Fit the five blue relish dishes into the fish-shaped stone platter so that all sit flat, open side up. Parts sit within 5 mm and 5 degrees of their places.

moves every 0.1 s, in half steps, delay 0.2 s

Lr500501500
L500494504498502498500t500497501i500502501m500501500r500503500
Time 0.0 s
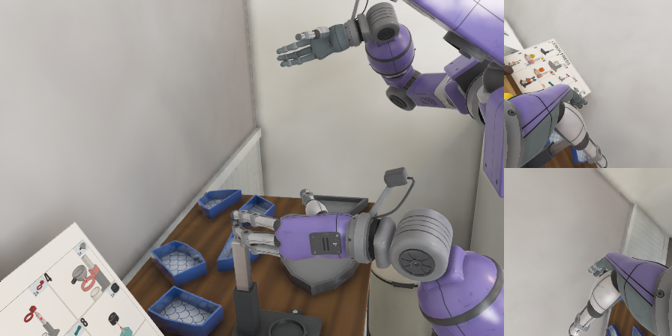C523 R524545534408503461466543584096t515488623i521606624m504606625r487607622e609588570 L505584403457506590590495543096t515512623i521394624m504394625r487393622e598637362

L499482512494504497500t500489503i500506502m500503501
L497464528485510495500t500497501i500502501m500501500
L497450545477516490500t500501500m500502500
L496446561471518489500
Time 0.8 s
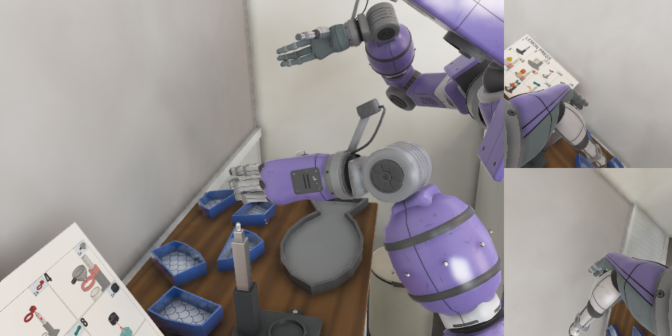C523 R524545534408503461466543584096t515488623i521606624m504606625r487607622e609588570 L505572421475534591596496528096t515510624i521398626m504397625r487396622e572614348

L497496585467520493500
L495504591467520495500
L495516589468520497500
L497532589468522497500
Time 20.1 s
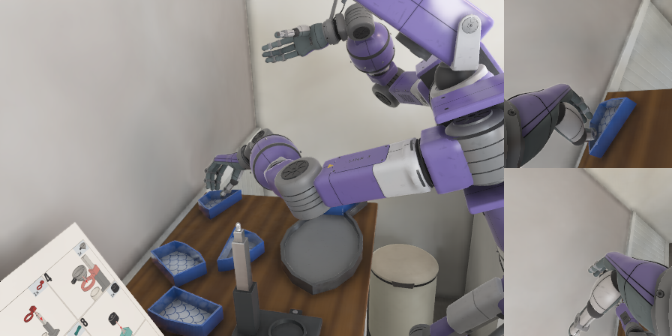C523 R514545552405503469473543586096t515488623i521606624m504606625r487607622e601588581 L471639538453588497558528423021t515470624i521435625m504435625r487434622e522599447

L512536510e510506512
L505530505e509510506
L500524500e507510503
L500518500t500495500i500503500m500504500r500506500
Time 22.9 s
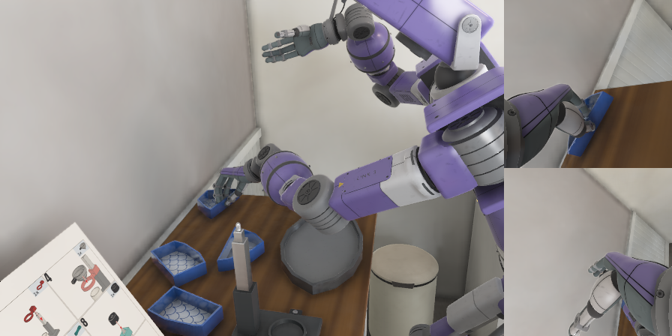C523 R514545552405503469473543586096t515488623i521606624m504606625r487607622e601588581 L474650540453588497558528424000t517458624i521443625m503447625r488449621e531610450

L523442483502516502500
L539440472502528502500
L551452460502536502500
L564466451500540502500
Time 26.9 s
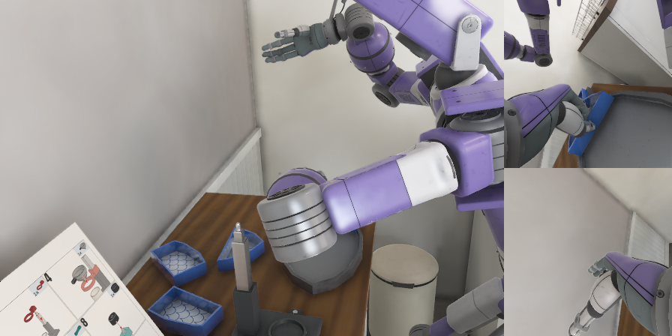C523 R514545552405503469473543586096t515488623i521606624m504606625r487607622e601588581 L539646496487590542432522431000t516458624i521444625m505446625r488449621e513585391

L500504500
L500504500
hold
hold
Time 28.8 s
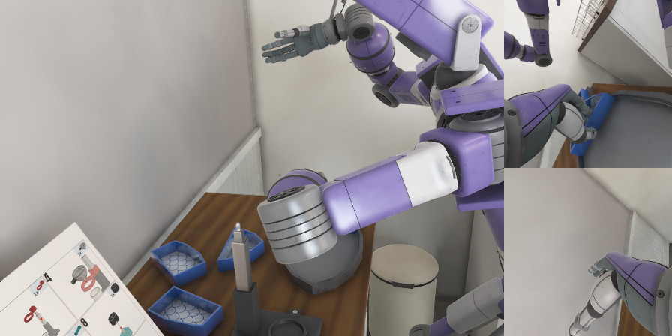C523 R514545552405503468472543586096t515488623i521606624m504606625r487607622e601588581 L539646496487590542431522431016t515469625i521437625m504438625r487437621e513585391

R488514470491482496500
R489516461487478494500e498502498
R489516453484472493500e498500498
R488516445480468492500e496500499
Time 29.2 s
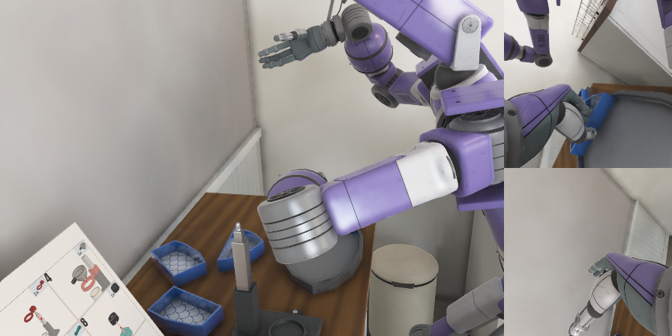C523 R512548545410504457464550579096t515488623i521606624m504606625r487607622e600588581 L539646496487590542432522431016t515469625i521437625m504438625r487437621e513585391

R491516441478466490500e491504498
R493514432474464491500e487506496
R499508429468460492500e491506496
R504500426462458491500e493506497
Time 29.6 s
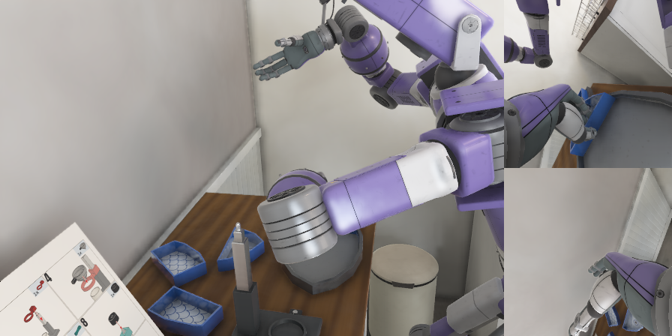C523 R511551532423501436451564559096t515488623i521606624m504606625r487607622e599589580 L539646496487590542432522431016t515469625i521437625m504438625r487437621e513585391

R510492425457456490500e489504496
R514484426453456489500e489506496
R518472432447458488500e487506494
R519460441443460488500e487506494
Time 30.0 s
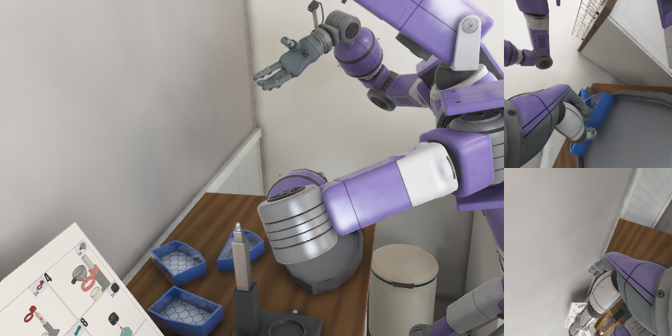C523 R513549516445483418444580521096t515488623i521606624m504606625r487607622e596590579 L539646496487590542431522431016t515469625i521437625m504438625r487437621e513585391

R520450454437460488500e487508494
R518440466430460485500e487508494
R513434481427464481500e486510492
R506432497425468480500e484510491
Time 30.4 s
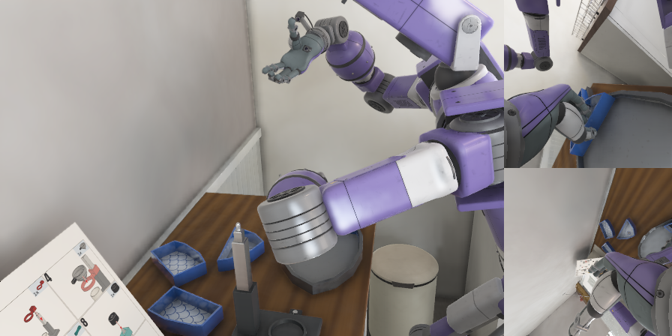C523 R518538505465450421454583468096t515488623i521606624m504606625r487607622e594591578 L539646496487590542431522431016t515469625i521437625m504438625r487437621e513585391

R496436511425472478500e486516490
R486448523424474474500e488520490
R475462531425478469500e488524488
R462480536426480465500e487528486
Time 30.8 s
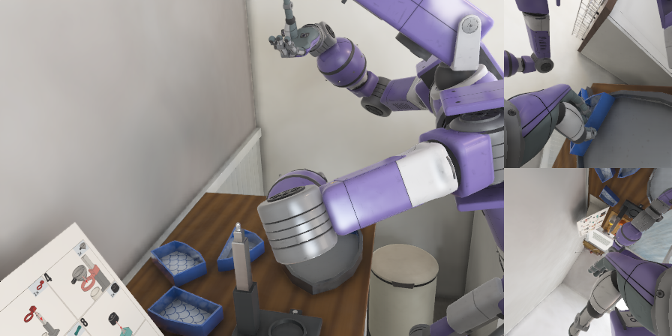C523 R517523508468419450477558422096t515488623i521606624m504606625r487607622e591594577 L539646496487590542432522431016t515469625i521437625m504438625r487437621e513585391

R449498540430484462500e489530484
R437518543431488456500e491532483
R427540542433490450500e493532483
R422560537439490444500e492534481
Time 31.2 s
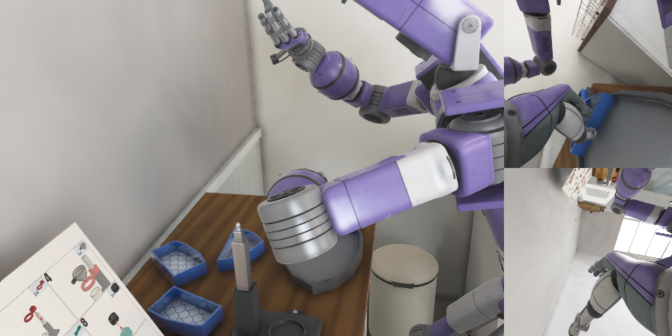C523 R507522518448415489498514401096t515488623i521606624m504606625r487607622e589600574 L539646496487590542432522431016t515469625i521437625m504438625r487437621e513585391

R422578527446490441500e492530481
R421598515451488436500e495530483
R429612499457486437500e495528483
R438624483461484434500e496530480
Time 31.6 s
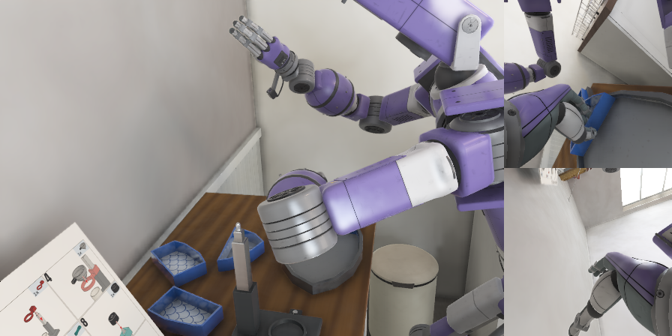C523 R489539525417445513502473404096t515488623i521606624m504606625r487607622e587606570 L539646496487590542432522431016t515469625i521437625m504438625r487437621e513585391

R452628471465482433500e498528480
R466634458469478433500e499526482
R479630453474476436500e499522484
R487628454476474435500e498518488
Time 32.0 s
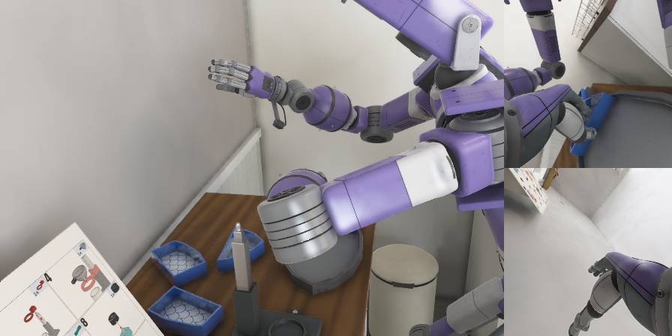C523 R477567519401493510495450414096t515488623i521606624m504606625r487607622e587612566 L539646496487590542432522431016t515469625i521437625m504438625r487437621e513585391

R493626461477474435500e496510491
R499620474479476435500e495504495
R505614485481478432500e496498499
R511604494481480434500
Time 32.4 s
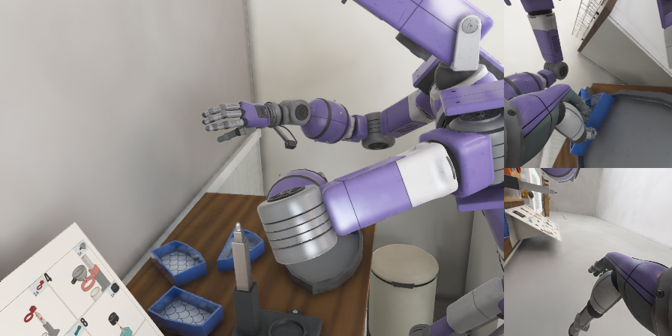C523 R476596510408538490484441421096t515488623i521606624m504606625r487607622e586615564 L539646496487590542431522431016t515469625i521437625m504438625r487437621e513585391

R516588501483482440500
R523576506481484445500
R526558507482484450500e495488507
R526544507484486458500e495486507
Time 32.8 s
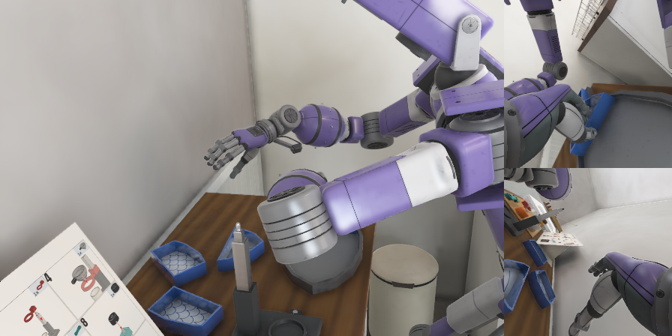C523 R479614509432568473470441425096t515488623i521606624m504606625r487607622e585614564 L539646496487590542432522431016t515469625i521437625m504438625r487437621e513585391

R525532505485488464500e495488505
R525524503486490470500e496494503
R521516504487490476500e496496503
R515512505490492481500e496496501
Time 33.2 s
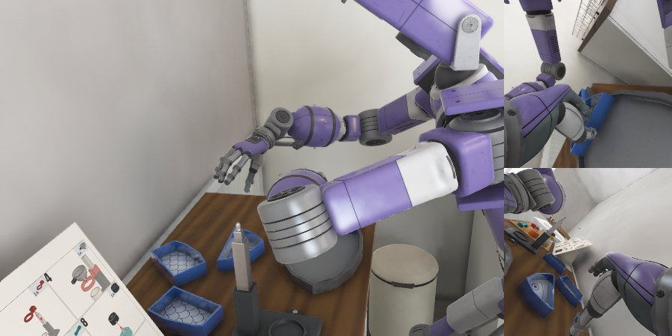C523 R486624510457580459461442429096t515488623i521606624m504606625r487607622e584612565 L539646496487590542432522431016t515469625i521437625m504438625r487437621e513585391

R511506502493494487500e496496501
R508504500496496491500e498496500
hold
hold
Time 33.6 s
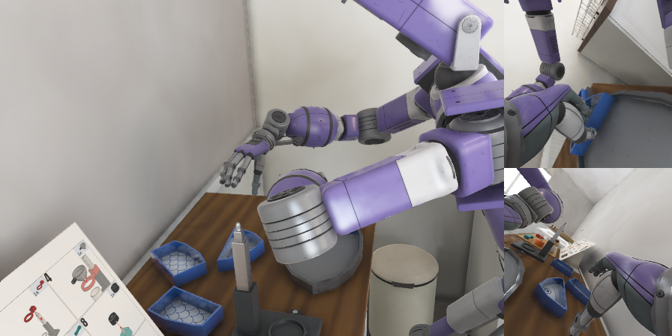C523 R490626510470582451457443430096t515488623i521606624m504606625r487607622e583611565 L539646496487590542432522431016t515469625i521437625m504438625r487437621e513585391

hold
hold
L500488500
L500472500
L500448500
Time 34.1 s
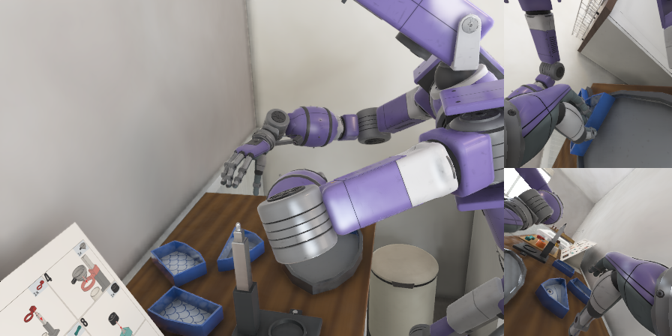C523 R490626510470582451457443430096t515488623i521606624m504606625r487607622e583611565 L539645496487590542431522431016t515469625i521437625m504438625r487437621e513585391

L500430500
L500418500e497450493
R500500498t500502501i500498501m500497500r500497500 L500414498e499448492
R497500493500500502500t500508501i500492501m500492500r500492500 L498412498e500450492
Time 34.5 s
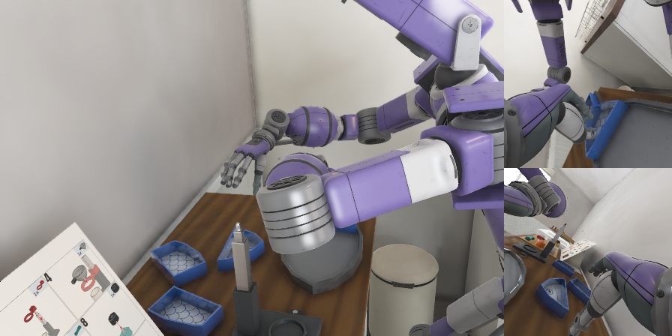C523 R490626510470582451457443430096t515488623i521606624m504606625r487607622e583611565 L539632496487590542432522431016t515469625i521437625m504438625r487437621e513577390

R492500481502500502500t500511501i500489501m500488500r500488500 L495412497e502454491
R487500464509500502500t500512500i500487500m500488500r500488500 L493410495e505456485
R480498449511500504500t500512500i500489500m500488500r500488500 L488412492e507460484
R473496432513500506500t500513500i500488500m500488500r500488500 L486412488
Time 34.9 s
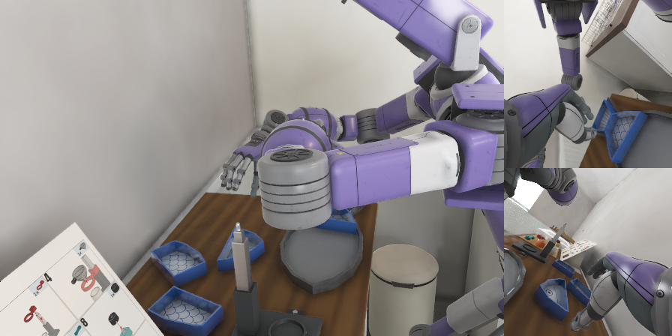C523 R488626506469583454457444429081t515499624i521594625m504595625r488595622e581611564 L539613495487590542432522431016t515469625i521437625m504438625r487437621e513567387

R468502417513498504500t500514500i500488500m500488500r500488500 L484414489
R465494413513498506500t500513500i500488500m500488500r500488500 L484412489
R467500413513500506500t500511500i500488500m500488500r500488500 L484414489
R467498411514500508500t500509500i500488500m500488500r500488500e445486459 L484410489e509464494
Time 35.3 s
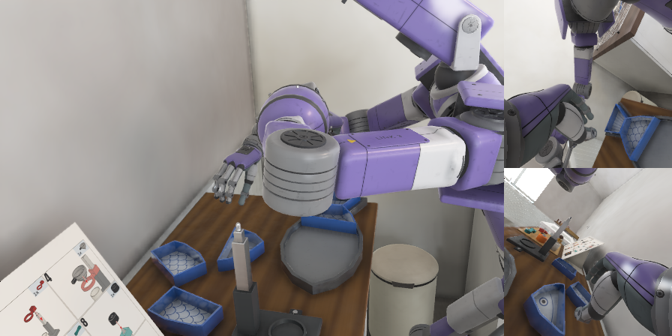C523 R482626490467586461460450423050t515515624i521579625m504580625r488580622e571610558 L535595493487590542431522431016t515469625i521437625m504438625r487437621e515561384

R467500411513500506500t500509500i500493500m500489500r500490500 L484410489e509460496
R465506411513498506500t500508500i500494500m500495500r500495500 L483412487
R465512411513498506500t500503500m500496500r500497500 L484414489
R467518411514500508500t500503500 L484424489
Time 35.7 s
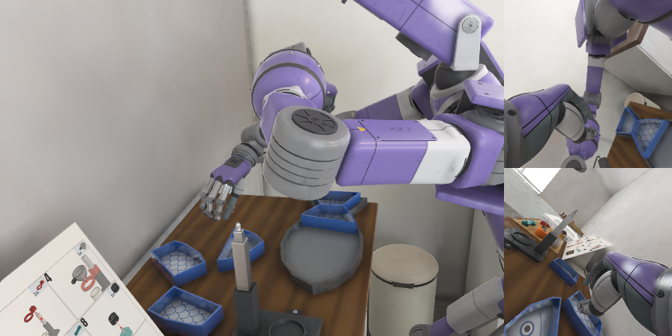C523 R475626472464588469462456418027t515525624i521568626m504567625r488567622e560607548 L532576490487590542431522431016t515469625i521437625m504438625r487437621e517554383

R467524413512500508500t500505499i500496499m500497499 L486442490
R467528411512500508500t500501500i500499500m500499500 L491462494
R467530413514500508500 L493482495e504488499
R468530418514498508500m500501500 L495498497
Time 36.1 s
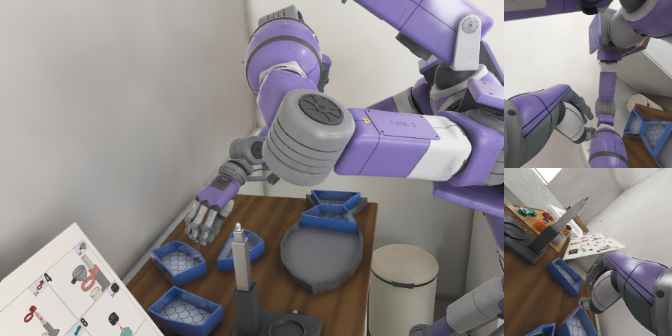C523 R469630456461589476465461415020t515529624i521564625m504565625r488566622e552607537 L529564488487590542431522431016t515469625i521437625m504438625r487437621e517551384

R472528426514498508500i500501500 L498504498
R479524443511500506500e477480445
R486520460509500506500e481474465
R492514479e488480482
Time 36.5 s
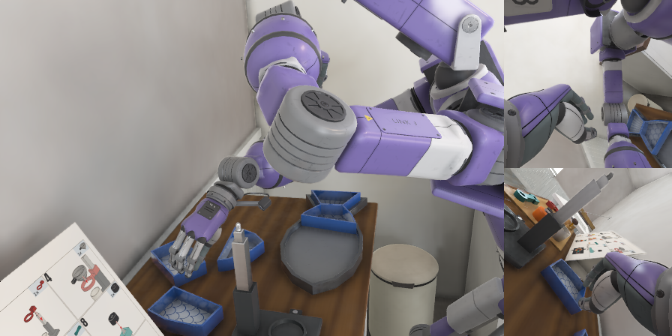C523 R462636440456589484467468411022t515528624i521565625m504565625r488566622e546605519 L529563488487590542432522431016t515469625i521437625m504438625r487437621e518549384

R496508489503500504500e494486491
R498504498502500502500e498494498
hold
hold
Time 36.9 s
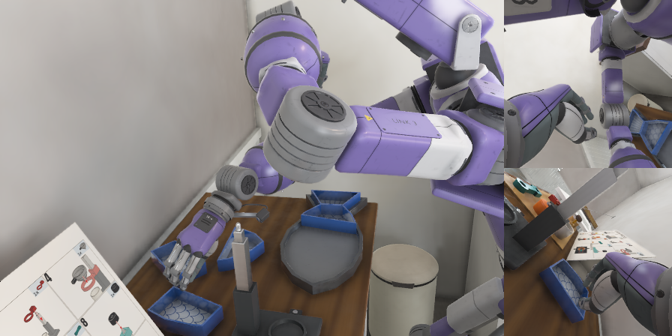C523 R460639436454588488468471410022t515528624i521565625m504565625r488566622e543601515 L529563488487590542431522431016t515469625i521437625m504438625r487437621e518549384

hold
R517518493e500500510
R530536486e501498516
R525542491e500498510
R512534498e502502502
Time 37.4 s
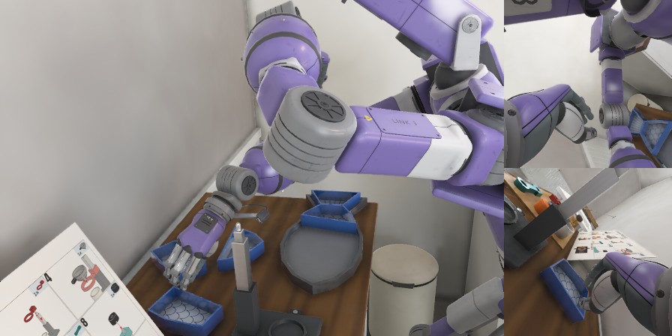C523 R463642435454588488468471410022t515528624i521565625m504565625r488566622e543600516 L529563488487590542432522431016t515469625i521437625m504438625r487437621e518550384

R506528499e504508497
R502522498t500503500i500497500m500498500r500497500
R500514500t500505500i500495500m500496500r500495500
R500508500i500495500m500496500r500495500
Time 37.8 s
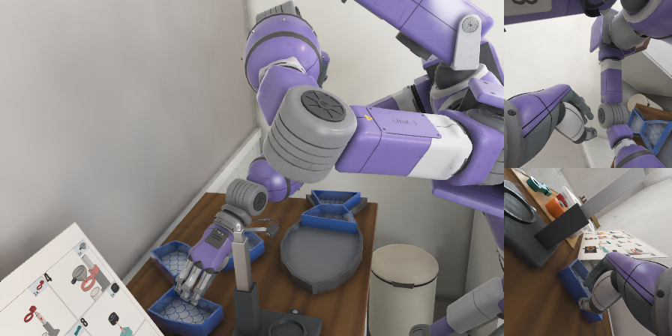C523 R465648434454588488468471410022t515528624i521565625m504565625r488566622e543602516 L529563488487590542431522431016t515469625i521437625m504438625r487437621e518550384

R500504500t500505500i500495500m500496500r500495500
Rt500504500i500495500m500496500r500495500
Rt500504500i500495500m500496500r500495500
Rt500504500i500494500m500496500r500494500
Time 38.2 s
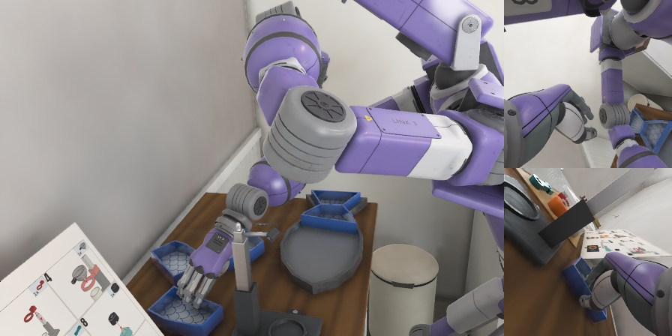C523 R465650434454588488468471410013t515533624i521560626m504561625r488561622e544602516 L529563488487590542431522431016t515469625i521437625m504438625r487437621e518550384

Rt499500500i500494500m500496500r500494500
Rt500499500i500495500m500495500r500495500
Ri500499499m500495500
Rm500495500
